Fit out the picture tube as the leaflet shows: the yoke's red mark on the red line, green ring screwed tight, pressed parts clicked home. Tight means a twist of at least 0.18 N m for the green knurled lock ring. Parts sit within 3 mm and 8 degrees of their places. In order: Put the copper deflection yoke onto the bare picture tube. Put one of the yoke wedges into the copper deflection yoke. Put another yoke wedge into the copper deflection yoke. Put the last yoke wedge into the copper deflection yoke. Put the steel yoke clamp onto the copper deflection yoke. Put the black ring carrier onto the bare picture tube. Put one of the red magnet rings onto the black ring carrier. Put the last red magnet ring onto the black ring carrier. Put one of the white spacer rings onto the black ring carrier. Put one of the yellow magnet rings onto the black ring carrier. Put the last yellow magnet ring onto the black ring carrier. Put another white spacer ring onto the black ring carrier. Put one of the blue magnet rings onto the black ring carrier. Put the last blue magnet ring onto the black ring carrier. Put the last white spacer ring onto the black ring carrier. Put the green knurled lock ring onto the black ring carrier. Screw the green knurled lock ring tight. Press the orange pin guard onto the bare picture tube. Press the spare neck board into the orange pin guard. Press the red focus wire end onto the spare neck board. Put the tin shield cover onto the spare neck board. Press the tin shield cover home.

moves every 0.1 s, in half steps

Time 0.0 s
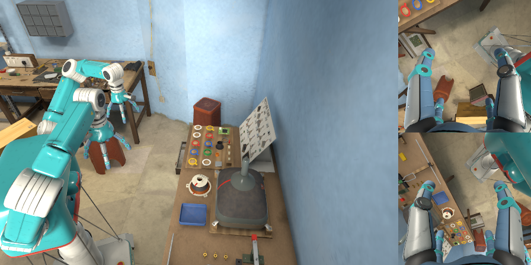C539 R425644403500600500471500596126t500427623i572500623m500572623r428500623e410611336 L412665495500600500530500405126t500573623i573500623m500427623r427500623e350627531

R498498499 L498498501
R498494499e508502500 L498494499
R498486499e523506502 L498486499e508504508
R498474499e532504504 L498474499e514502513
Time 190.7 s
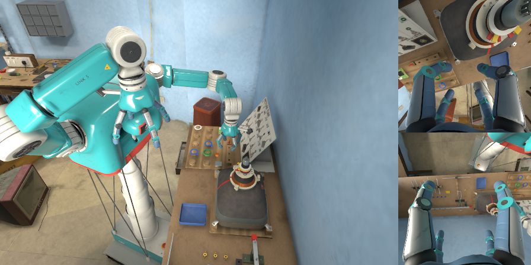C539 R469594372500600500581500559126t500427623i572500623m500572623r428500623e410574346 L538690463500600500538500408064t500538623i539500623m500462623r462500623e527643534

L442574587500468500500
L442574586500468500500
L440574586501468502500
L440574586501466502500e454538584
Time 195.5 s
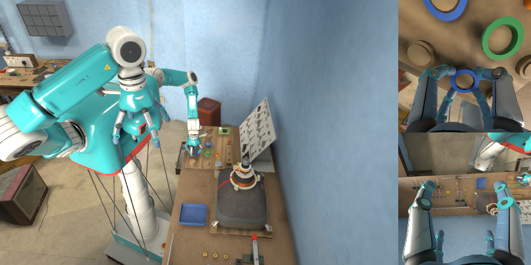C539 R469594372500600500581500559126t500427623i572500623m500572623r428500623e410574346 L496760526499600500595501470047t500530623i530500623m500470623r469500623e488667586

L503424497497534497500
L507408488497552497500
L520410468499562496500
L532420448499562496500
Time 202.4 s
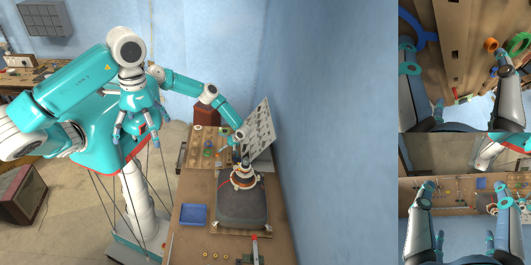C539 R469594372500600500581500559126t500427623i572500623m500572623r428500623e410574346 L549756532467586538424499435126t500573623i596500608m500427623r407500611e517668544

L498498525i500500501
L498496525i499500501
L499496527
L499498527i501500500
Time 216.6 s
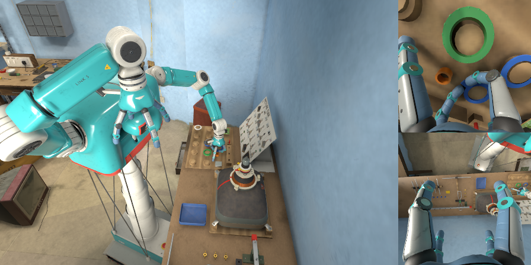C539 R469594372500600500581500559126t500427623i572500623m500572623r428500623e410574346 L534766530499600500406499535008t500510611i596500609m500489611r405500610e505662573

Lt500495500m500505500
Lt500498500m500501500
Lt500498498i499500501m500504497r499500499
Lt500497496i495500504m500506495r502500501
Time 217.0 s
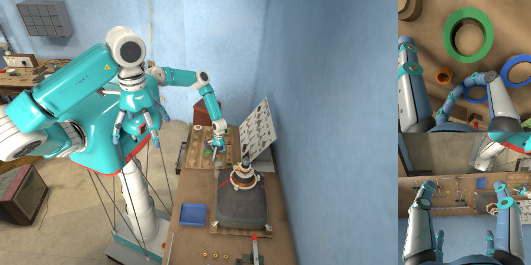C539 R469594372500600500581500559126t500427623i572500623m500572623r428500623e410574346 L534766530499600500406499535005t500509612i596500609m500490611r406500611e505662573

L498500501r504500503
L498500501t500496497i495500504m500506496r504500503
Li495500504r503500503
Li495500504
hold
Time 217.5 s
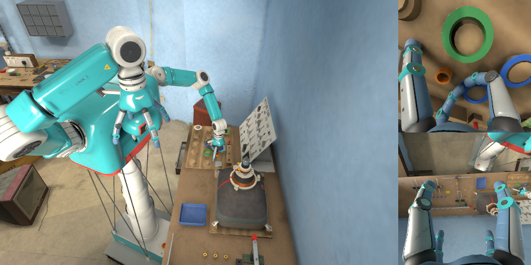C539 R469594372500600500581500559126t500427623i572500623m500572623r428500623e410574346 L534766530499600500406499535005t500509611i591500613m500490611r410500614e505662573

Li494500504r504500503
hold
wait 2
L498492501i494500504
L498486501
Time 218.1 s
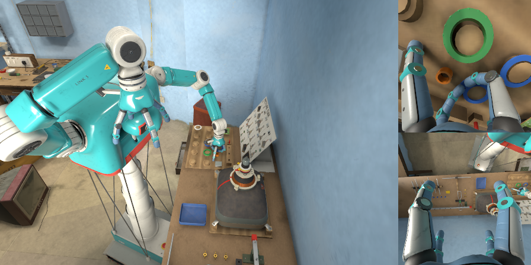C539 R469594372500600500581500559126t500427623i572500623m500572623r428500623e410574346 L533766530499600500406499535005t500509611i587500615m500490611r411500615e505661574

L500484500i494500504
L501480502
L501480502
L500480500
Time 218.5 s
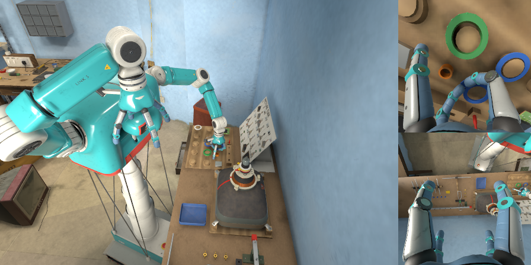C539 R469594372500600500581500559126t500427623i572500623m500572623r428500623e410574346 L533762530499600500406499535005t500509611i582500619m500490611r413500616e505659575

L500480500
L498480501
L498480501
L498482501
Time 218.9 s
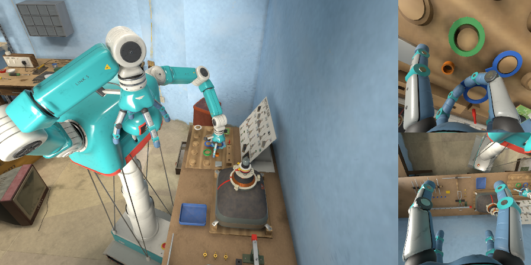C539 R469594372500600500581500559126t500427623i572500623m500572623r428500623e410574346 L533758530499600500406499535005t500509611i582500619m500490611r413500616e505656576

L500482500
L500482500
L500488500
L498494501
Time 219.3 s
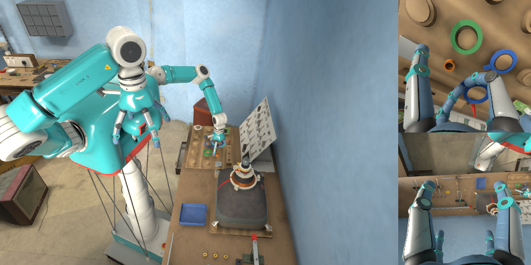C539 R469594372500600500581500559126t500427623i572500623m500572623r428500623e410574346 L533755530499600500406499535005t500509611i582500619m500490611r413500616e505654577

hold
hold
L487498522500502500500
L476498542500506500500
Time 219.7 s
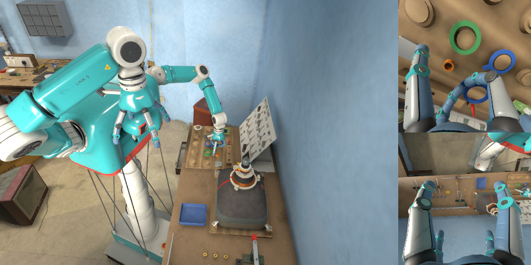C539 R469594371500600500581500559126t500427623i572500623m500572623r428500623e410574346 L532755532499600500406499535005t500509611i582500619m500490611r413500616e504654578

L470498551500508500500
L468496552500506500500
L466498552500506500500
L468498552500508500500
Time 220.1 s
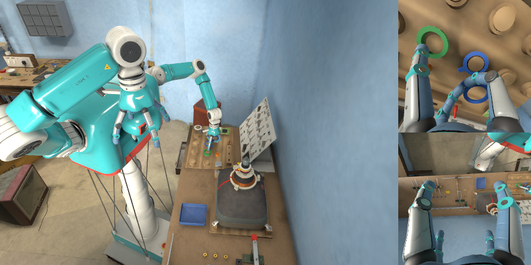C539 R469594372500600500581500559126t500427623i572500623m500572623r428500623e410574346 L526755543499600500408499540005t500509611i582500619m500490611r413500616e499649585

L468498552500508500500
L468498552500506500500
L470502549500506500500
L474506544500506500500
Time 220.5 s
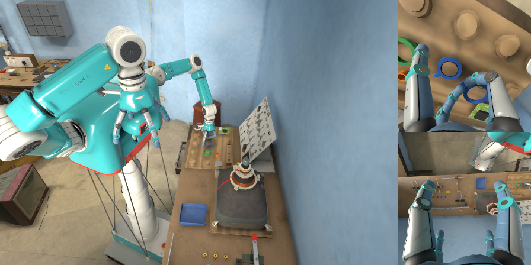C539 R469594372500600500581500559126t500427623i572500623m500572623r428500623e410574346 L519756554499600500411499545005t500509611i582500619m500490611r413500616e494644590

L482516527
L493522512
L497514503
L501502502
